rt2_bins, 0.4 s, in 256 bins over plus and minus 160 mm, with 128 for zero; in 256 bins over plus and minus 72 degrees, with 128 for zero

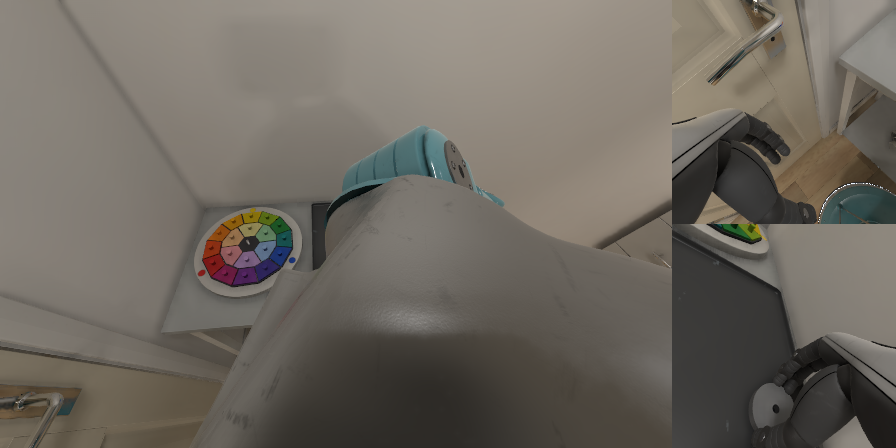R 94 -679 21, 1 0 -100, 97 -25 1, 47, tips 15 9 124, 24 70 125, 6 72 125. L 312 108 172, -37 -30 -88, -87 -22 44, 60, tips 15 -9 124, 21 -84 125, 4 -84 125. Base. Head -73 52. Camera 57 -72 672, 18 -59 -78, -96 -29 0

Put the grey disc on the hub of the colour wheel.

0 151 146 170 129 130 120 171 128 128 128 128 128 128 128 128 128 128 128 128 128 128 128 96 128 128 128 128 128 128 128 128 128 128 128 128 128 128
